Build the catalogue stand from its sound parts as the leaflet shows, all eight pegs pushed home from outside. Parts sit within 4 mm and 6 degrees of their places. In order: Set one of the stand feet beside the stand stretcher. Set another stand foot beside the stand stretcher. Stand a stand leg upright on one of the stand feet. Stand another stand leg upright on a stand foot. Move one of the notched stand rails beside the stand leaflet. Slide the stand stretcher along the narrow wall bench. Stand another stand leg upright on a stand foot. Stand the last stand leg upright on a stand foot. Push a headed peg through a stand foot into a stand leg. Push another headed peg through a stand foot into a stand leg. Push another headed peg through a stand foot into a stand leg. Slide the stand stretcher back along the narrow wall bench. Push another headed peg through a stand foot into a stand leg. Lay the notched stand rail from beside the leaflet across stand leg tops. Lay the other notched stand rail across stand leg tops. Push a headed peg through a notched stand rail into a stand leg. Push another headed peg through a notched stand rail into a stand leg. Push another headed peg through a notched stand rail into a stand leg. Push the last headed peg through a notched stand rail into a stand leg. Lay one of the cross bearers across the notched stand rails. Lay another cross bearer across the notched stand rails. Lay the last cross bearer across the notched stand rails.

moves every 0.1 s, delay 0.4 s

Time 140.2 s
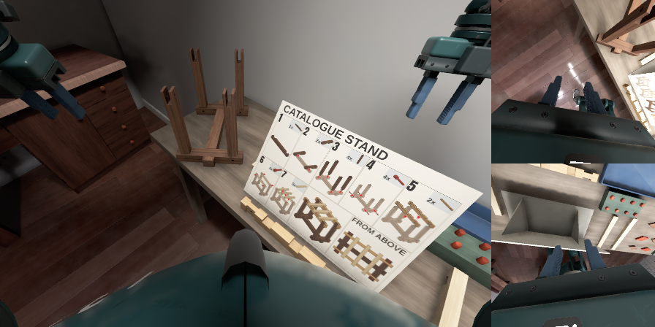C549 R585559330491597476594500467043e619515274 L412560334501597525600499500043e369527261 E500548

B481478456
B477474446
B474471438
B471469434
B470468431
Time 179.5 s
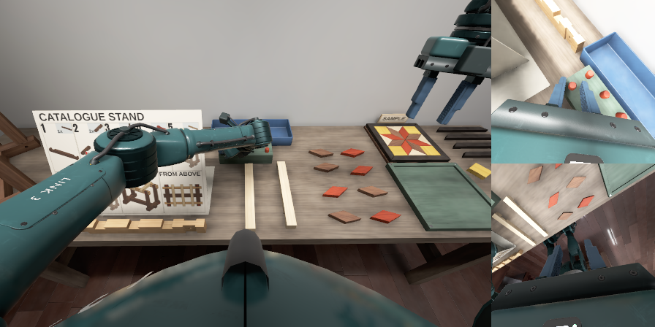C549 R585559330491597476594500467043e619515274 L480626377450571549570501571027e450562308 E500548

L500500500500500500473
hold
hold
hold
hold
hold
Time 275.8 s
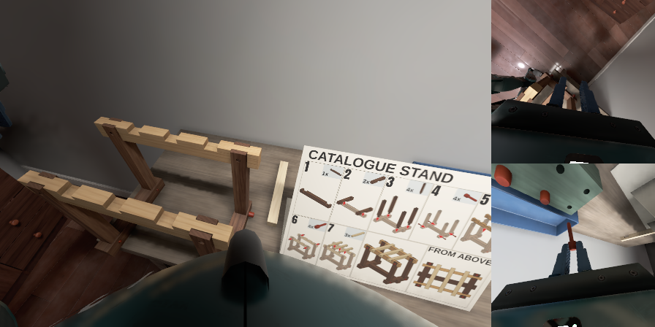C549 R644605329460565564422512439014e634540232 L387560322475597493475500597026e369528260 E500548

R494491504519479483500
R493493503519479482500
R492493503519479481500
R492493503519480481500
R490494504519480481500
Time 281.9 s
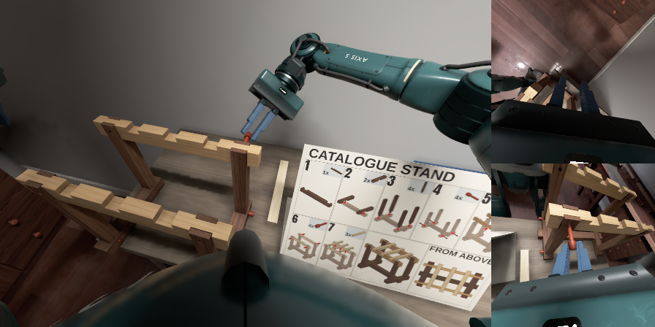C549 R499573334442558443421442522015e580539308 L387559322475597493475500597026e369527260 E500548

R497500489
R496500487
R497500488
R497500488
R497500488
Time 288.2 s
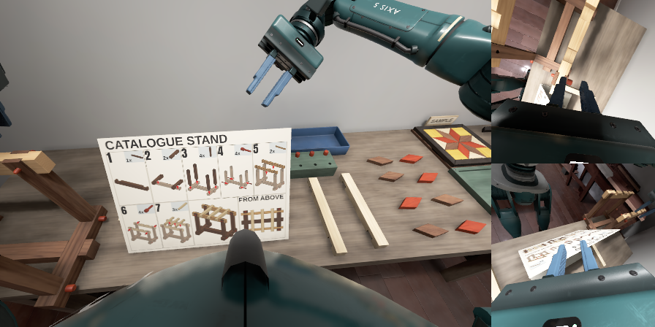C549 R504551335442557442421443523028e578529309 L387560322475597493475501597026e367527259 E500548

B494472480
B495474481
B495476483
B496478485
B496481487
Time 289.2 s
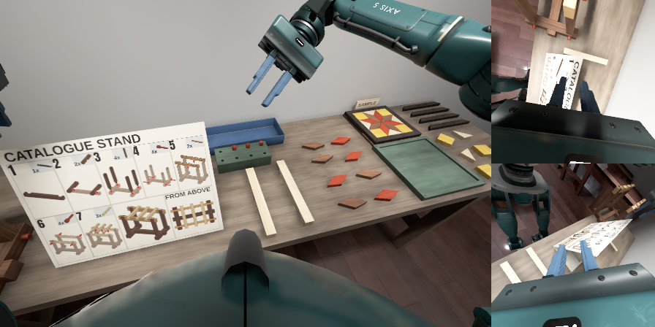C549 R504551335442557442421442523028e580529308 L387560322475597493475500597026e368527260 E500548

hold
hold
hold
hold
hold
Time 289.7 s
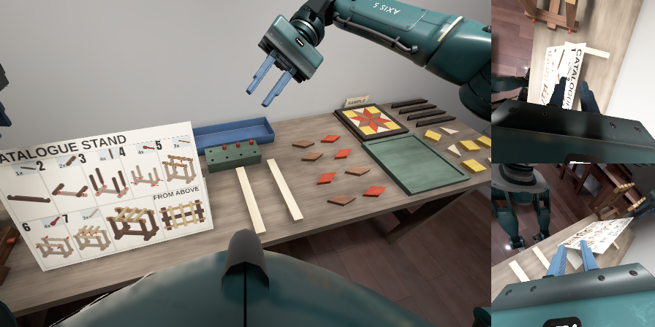C549 R504551335442557442421443523028e581529307 L387560322475597493475500597026e369527260 E500548

hold
R499506503503501499500
R498513508508501497500
R496525515515502495500
R494535522521504493500
R494543528527505492500
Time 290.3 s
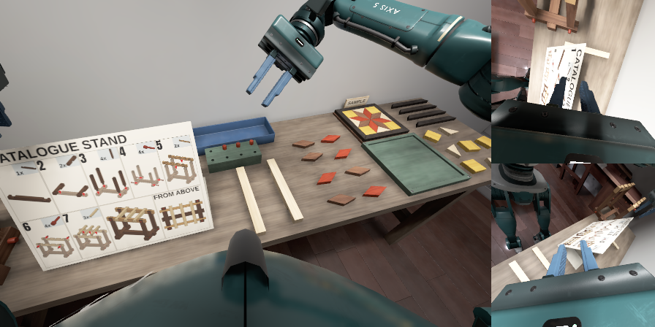C549 R504551335442558443421443522028e581529307 L387560322475597493475500597026e369527260 E500548

R494547532531505492500
R494547533532505492500e505499498
R493545534532506492500e500497500
R492543536532505492500e495496501
R491541536532504491500e487497504
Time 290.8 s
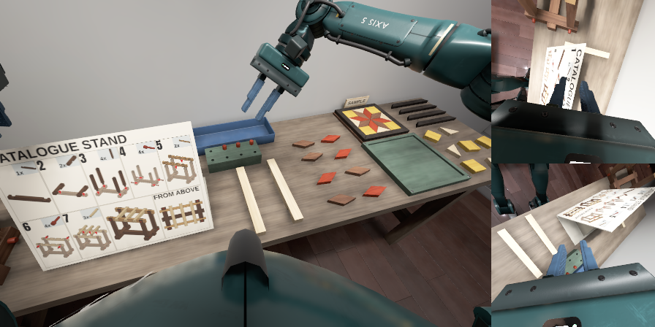C549 R501569346447580472416446507028e582529307 L387560322475597493475500597026e369527260 E500548

R490539537532503489500e477499507
R489538537530501488500e467502509
R489538536528499486500e461509509
R490536534526498485500e458516508
R493531527521498488500
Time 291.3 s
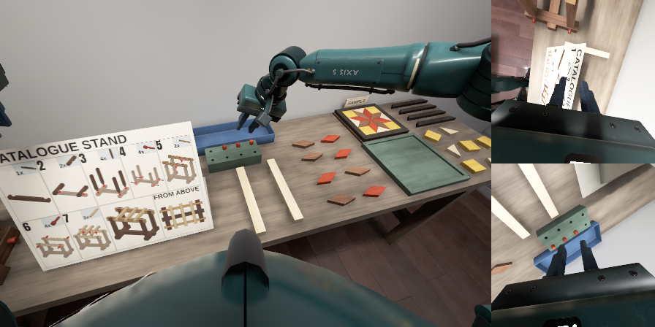C549 R497591363459588523409460489028e580529308 L387560322475597493475500597026e369527260 E500548

R495526518515499491500
R498518510508500494500
R499510504
R501504501
R501502500501500500500
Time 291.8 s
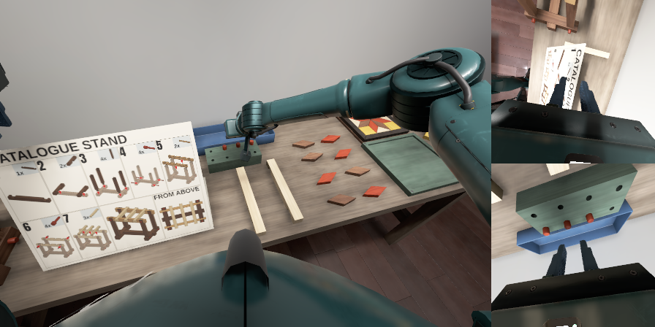C549 R491612382479573565403494475028e561535312 L387560322475597493475500597026e369527260 E500548

hold
hold
hold
R500504500
R499508500
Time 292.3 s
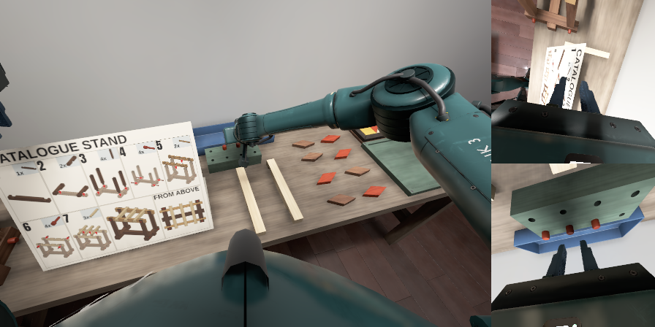C549 R491616384481570568403499475028e557540312 L387560322475597493475500597026e369527260 E500548

R499514500
R500516500
R500514500
R500508500
R500505500
hold
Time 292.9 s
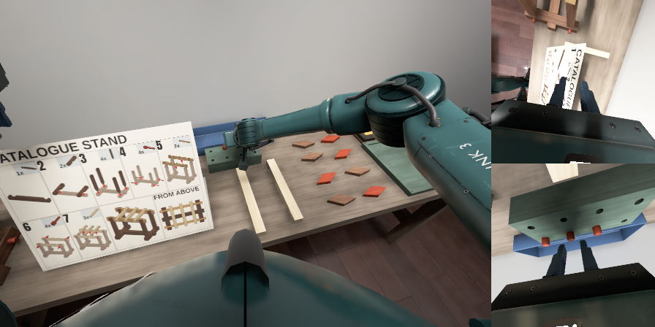C549 R490621384481571568403499475028e556543312 L387560322475597493475500597026e369527260 E500548

R500501500
hold
hold
R500500500500500500473
hold
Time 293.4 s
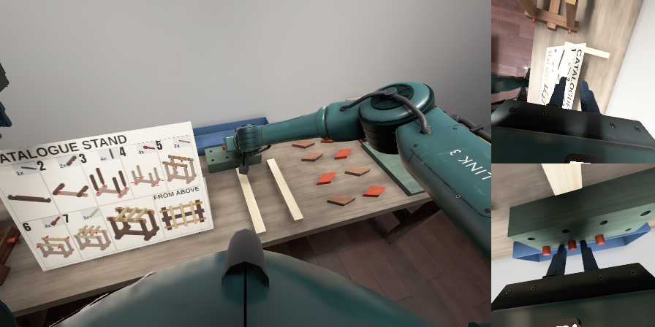C549 R491624384481570569403499475028e555546312 L387560322475597493475500597026e369527260 E500548

hold
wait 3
R500498500 L503499502500501500500
R500496500 L507498507500502500500
R500491500 L515497515500504500500
R500485500 L525496523500507500500e513487524
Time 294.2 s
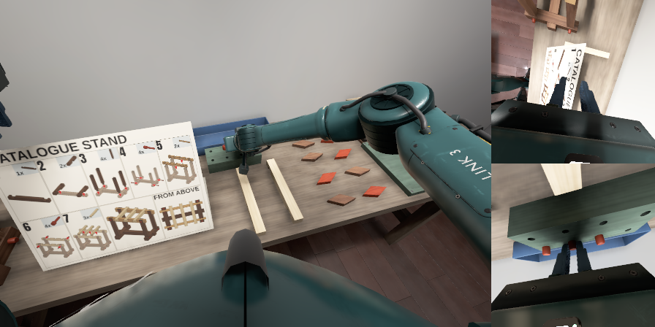C549 R491624384481570569403499475014e555546312 L387560322475597493475500597026e369527260 E500548

R500479500 L534496530500510500500e519478529
R501475500499500500500 L539496533501512501500e524474531
R503472500498503502500 L542499534501514501500
R508472499497506505500 L543503533501516500500
R515474497495511508500 L544508532502517500500
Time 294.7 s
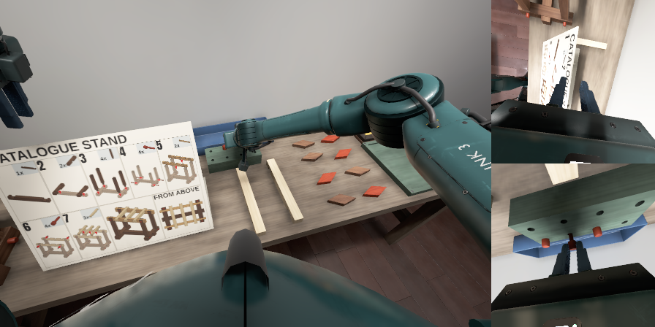C549 R491619384481570569403499475014e556543312 L396559329475597495483501599026e373524267 E500548

R522478495493517512500 L545510531503517500500
R529481493491521515500 L547513530503517500500
R535484491490524516500 L548515529502517501500e532498527
R539487488490526516500 L547517528502516501500
R542489485491527516500 L547518526503515501500
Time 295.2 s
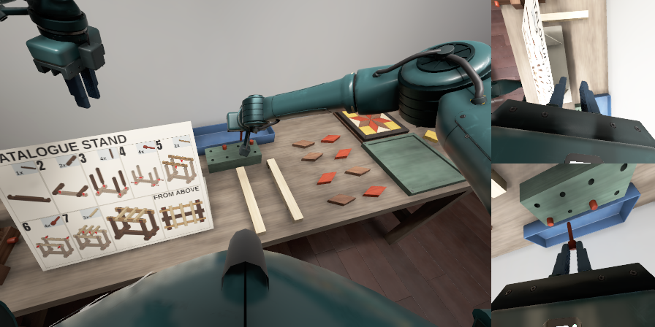C549 R495604383483573566401489487014e562533312 L419561347473596504512499599026e386516284 E500548

R544492482491527515500 L547520525503515501500
R546495480490527515500e537494484 L547520524503515501500
R546497479490527514500e536496482 L547522524504515501500
R546498478491527512500e534499481 L547524523504516502500
R545499477491528511500 L547526522505516503500
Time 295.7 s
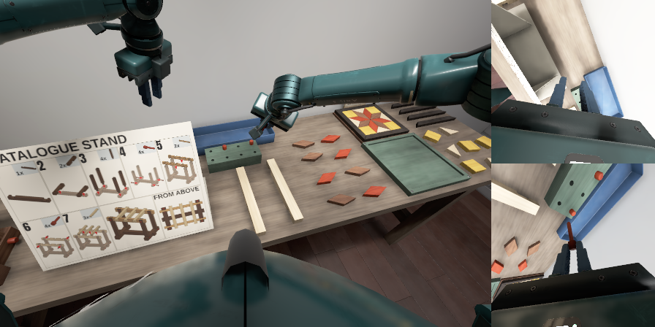C549 R516597377490580559415462536014e581529308 L445570362475595516541496591026e404517299 E500548

R543499476491528511500 L547527522506517504500
R541498476491529510500 L545529521507519505500
R540498476490530510500 L544532520509520506500
R538498477490530509500 L541534518510520508500
R537498478491531508500 L539536516511521510500
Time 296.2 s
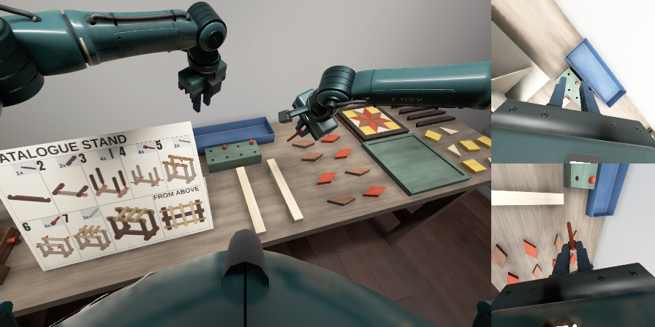C549 R541595365497587548456455578014e600528297 L471583375478593529566492575026e424523309 E500548

R535497478491531507500e516497481 L536538513512520510500e532521501
R533497479491530507500 L531538510513516510500
R532496480492530507500 L525535508511513508500
R531496482492531506500 L518530506508509506500
R530495483492532506500 L510523504505505504500
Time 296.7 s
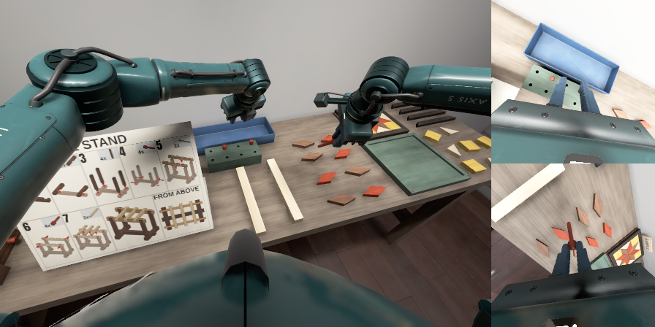C549 R560593353504594534508466594014e614529285 L492599384480584550588494547026e445535312 E500548

R530495483491532506500 L504515501503502502500
R530496483491532505500 L500506501
R530495485491533504500
R529495487491533504500e505498490 L499501500
R528494488490533504500
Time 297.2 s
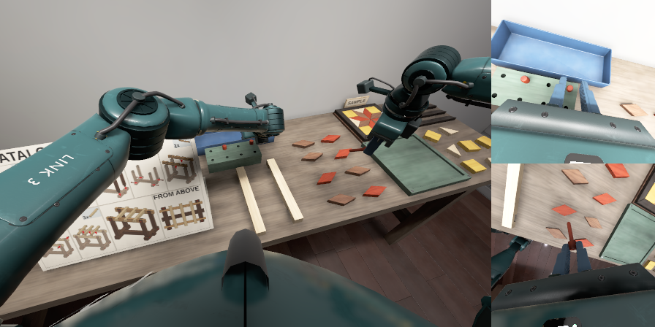C549 R579591342505599514568486572014e622529275 L505617387482572567597500526026e458547310 E500548

R527494489489532503500 L500500500
R527494490488532501500
R525494492488531500500
R521494495490527499500
R516496497492520499500
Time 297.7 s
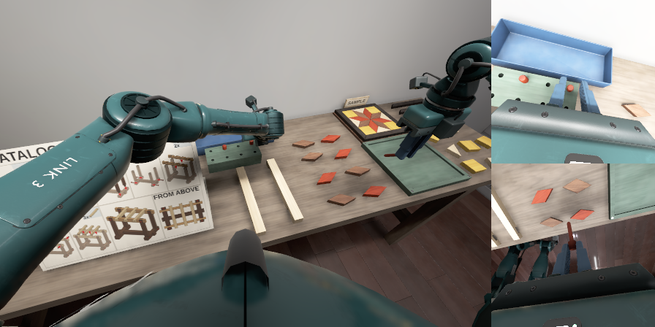C549 R595588334499600494598502519014e625529268 L505618387482571568597500526026e459548310 E500548

R510498498494514499500
R505499499496508499500
R502499500
hold
hold
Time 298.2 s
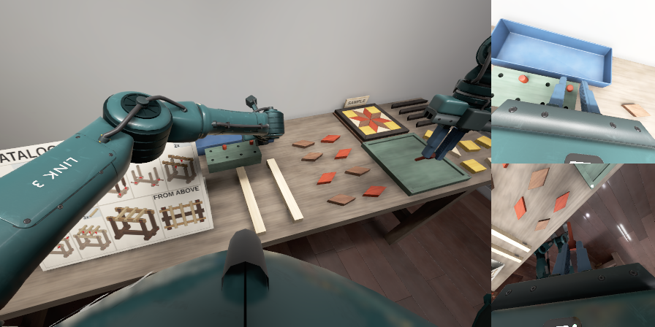C549 R607585331491597478595502470014e625529269 L505618387482571568597500526026e459548310 E500548

L499504500
L499508500
L500514500
L500516500
L500514500
L500508500
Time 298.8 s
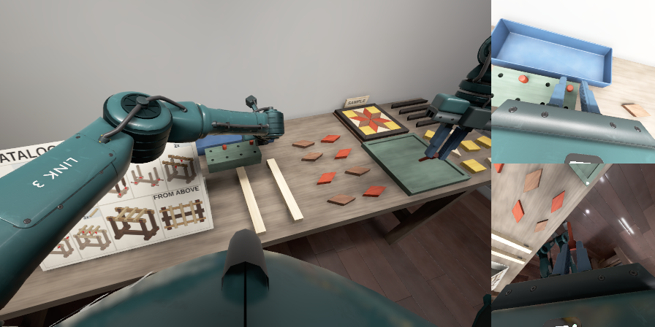C549 R607585331491597476594500466014e625529270 L505619387482571568597500526026e459549310 E500548

L501505500
L500503500
L500501500
hold
L500500500
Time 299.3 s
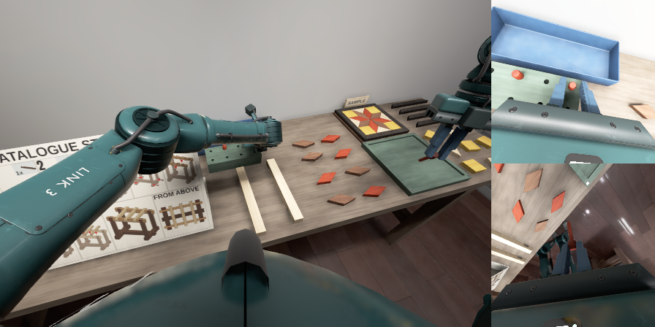C549 R607585331491597476594500466014e625529270 L505625387482571568597500526026e461554308 E500548

hold
hold
L500500500500500500474
hold
hold
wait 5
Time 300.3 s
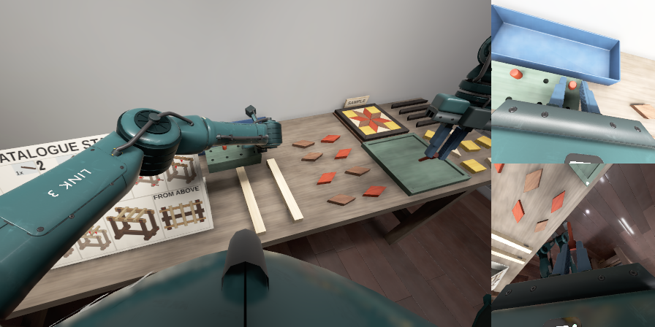C549 R607585331491597476594500466014e625529270 L505626387482571568597500526026e461554308 E500548

L500498500
L500496500e500493501
L500491500
L501484500
L500479500
L500475499
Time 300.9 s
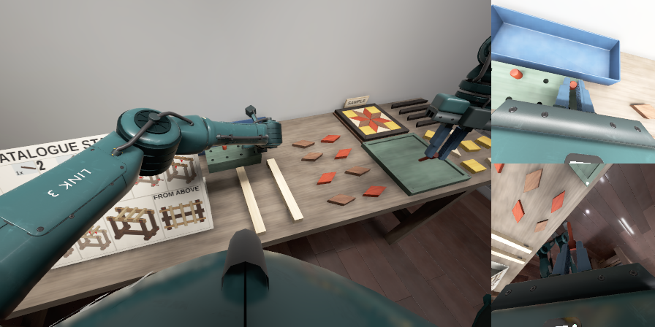C549 R607585331491597476594500466014e625529270 L505626387482571568597500526013e461554308 E500548

L497471500500498497500
L493467502500495493500
L487465503500491488500e477475505
L479463503499486483500
L472463504499483478500
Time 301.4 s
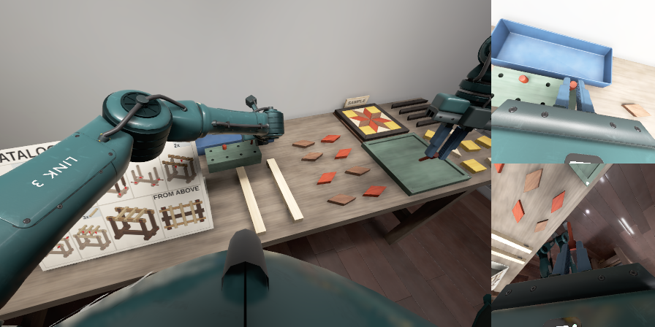C549 R607585331491597476594500466014e625529270 L505616387482571568597500526013e458547310 E500548

L466466504499480475500
L461469504499479475500
L458472503498479475500e453489493
L456474501497480475500e453491490
L456476498497480475500e452494486
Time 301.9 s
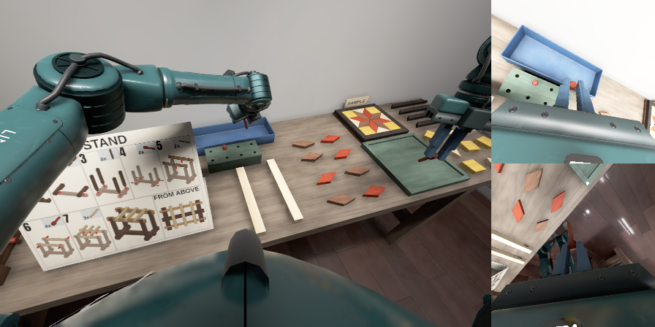C549 R607585331491597476594500466014e625529270 L496598389488576564586476545013e443535312 E500548

L455478496497480475500
L455480495496480475500
L457481494496480475500
L459483494496480476500
L461484495496480476500
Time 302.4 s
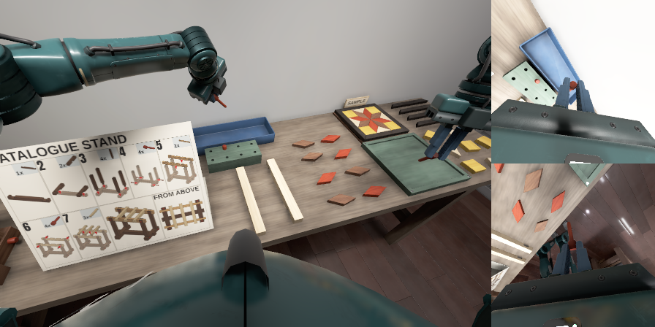C549 R607585331491597476594500466014e625529270 L473582390501581558543447573013e416530307 E500548

L463485496496480476500e473503480
L465485497495479476500e476501479
L466485499494479476500e482502484
L467486501494479475500e484504485
L468487503494478475500
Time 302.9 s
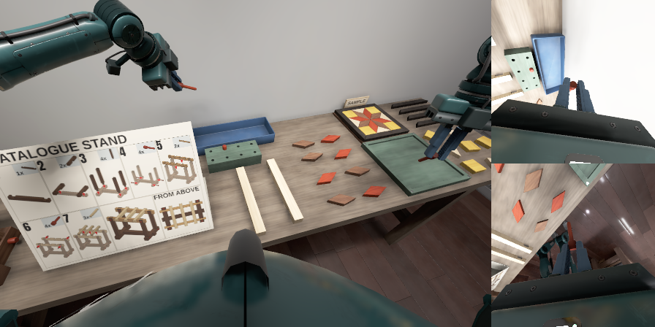C549 R607585331491597476594500466014e625529270 L450571387517581556485446583013e395533296 E500548

L471488504494480477500
L475489504494482479500
L481492504495486483500
L488494503497491489500
L493497502498495494500
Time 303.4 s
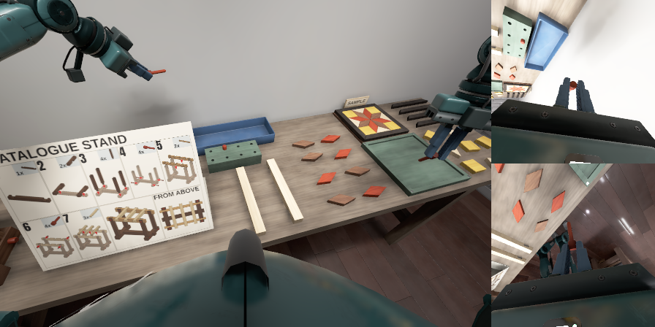C549 R607585331491597476594500466014e625529270 L433564386530576557437470572013e384534287 E500548

hold
L500500500
hold
hold
B499501502
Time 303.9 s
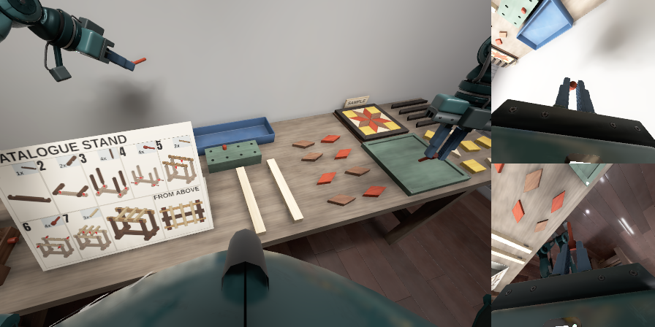C549 R607585331491597476594500466014e625529270 L422559388538571560415500553013e382535284 E500548

B497504506
B495508513
B492513521
B489517528
B486521534
B483524540
